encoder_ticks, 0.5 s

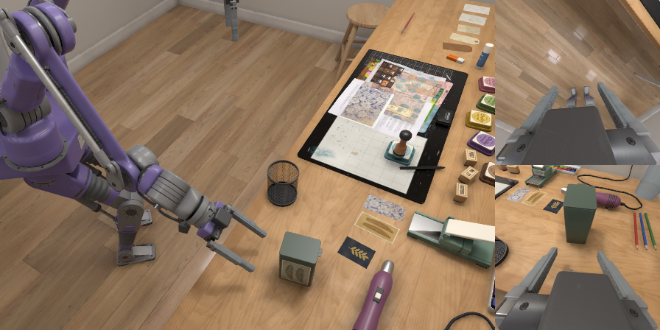R joints 48 37 138 28 35 -27, 449 -663 57, 66 -43 -61, -54 -84 0, 80. L joints -18 33 78 -3 82 18, 555 -9 243, 0 0 -100, 0 -100 0, 80. Torso joints 268. Camera 353 -1081 819, 14 66 -74, 97 -25 -4
2592,2471,3622,2363,2445,1737,80,1842,2421,2941,2017,2978,2257,80,268

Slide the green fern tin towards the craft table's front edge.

2587,2509,3615,2368,2443,1736,80,1841,2423,2940,2017,2978,2257,80,268
